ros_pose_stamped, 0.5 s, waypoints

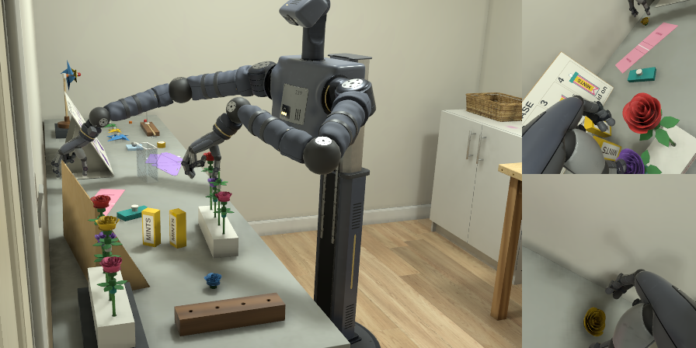R 651 -570 70, 0 0 -100, 90 -43 0, 73, tips 15 3 124, 24 91 126, 6 91 125, -10 40 66, -22 39 59. L 460 17 191, 0 0 -100, -76 65 0, 49, tips 15 -14 124, 24 -78 126, 6 -78 125, -10 -40 66, -22 -39 59. Base. Camera 1362 1549 732, -56 -77 -29, -81 58 2
right_pose: {position: {x: 0.6507, y: -0.5699, z: 0.0697}, orientation: {x: 0.847, y: 0.532, z: 0.002, w: 0.001}}
right_gripper: {position: 0.0734}
right_thumb: {thumb_x: 0.0147, thumb_y: 0.0026, thumb_z: 0.1241}
right_index: {index_x: 0.0235, index_y: 0.0907, index_z: 0.1257}
right_middle: {middle_x: 0.0061, middle_y: 0.0915, middle_z: 0.1253}
right_ring: {ring_x: -0.0098, ring_y: 0.0403, ring_z: 0.0659}
right_little: {little_x: -0.0215, little_y: 0.0392, little_z: 0.0595}
left_pose: {position: {x: 0.4599, y: 0.0168, z: 0.1908}, orientation: {x: -0.416, y: 0.909, z: 0.000, w: 0.001}}
left_gripper: {position: 0.0490}
left_thumb: {thumb_x: 0.0149, thumb_y: -0.0144, thumb_z: 0.1245}
left_index: {index_x: 0.0240, index_y: -0.0785, index_z: 0.1256}
left_middle: {middle_x: 0.0059, middle_y: -0.0783, middle_z: 0.1253}
left_ring: {ring_x: -0.0099, ring_y: -0.0403, ring_z: 0.0662}
left_little: {little_x: -0.0215, little_y: -0.0388, little_z: 0.0591}
base: {forward: 0.0000, left: 0.0000, turn_left: 0.000}

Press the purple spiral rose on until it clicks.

right_pose: {position: {x: 0.6513, y: -0.5700, z: 0.0690}, orientation: {x: 0.847, y: 0.532, z: 0.002, w: 0.001}}
right_gripper: {position: 0.0738}
right_thumb: {thumb_x: 0.0148, thumb_y: 0.0025, thumb_z: 0.1241}
right_index: {index_x: 0.0235, index_y: 0.0909, index_z: 0.1257}
right_middle: {middle_x: 0.0061, middle_y: 0.0919, middle_z: 0.1251}
right_ring: {ring_x: -0.0099, ring_y: 0.0402, ring_z: 0.0655}
right_little: {little_x: -0.0213, little_y: 0.0392, little_z: 0.0595}
left_pose: {position: {x: 0.4591, y: 0.0166, z: 0.1854}, orientation: {x: -0.417, y: 0.909, z: 0.000, w: 0.000}}
left_gripper: {position: 0.0480}
left_thumb: {thumb_x: 0.0150, thumb_y: -0.0146, thumb_z: 0.1246}
left_index: {index_x: 0.0240, index_y: -0.0784, index_z: 0.1256}
left_middle: {middle_x: 0.0059, middle_y: -0.0784, middle_z: 0.1253}
left_ring: {ring_x: -0.0107, ring_y: -0.0404, ring_z: 0.0659}
left_little: {little_x: -0.0213, little_y: -0.0388, little_z: 0.0591}
